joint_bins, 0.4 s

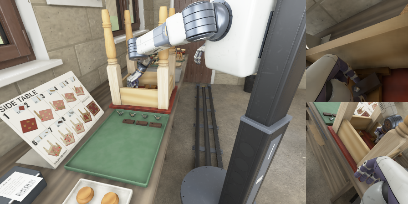R joints 30 49 -20 96 94 -91 -53, 477 -276 965, -12 7 -99, 17 98 5, 60, tips 15 9 124, 21 84 125, 4 85 126, -13 85 122, -28 87 109. L joints 70 14 -100 51 51 -85 124, 661 216 812, 0 0 -100, -24 -97 0, 11, tips 15 -29 123, 16 -65 125, 6 -45 63, -10 -43 56, -22 -42 51. Torso joints 756. Base. Camera -342 644 1284, 76 -45 -47, -52 -85 -3

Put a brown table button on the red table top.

128 128 128 128 128 128 128 160 128 128 128 128 128 128 128 128 128 128 128 128 128 128 128 127 128 128 127 128 129 128 39 127 138 130 128 118 130 128 128 128 128 128 128 128 128 128 128 128 128 128
